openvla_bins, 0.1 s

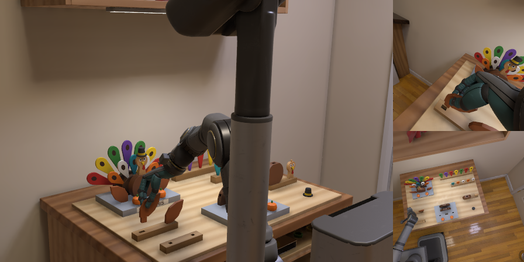R -134 193 1230, -26 96 -10, -68 -11 72, 3, tips 13 32 105, 18 48 104, 4 46 102. Base. Camera 1464, 2 -97 -23

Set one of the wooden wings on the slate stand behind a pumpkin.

140 116 123 127 162 135 0 128 128 128 128 128 128 128 128 128 128 128 128
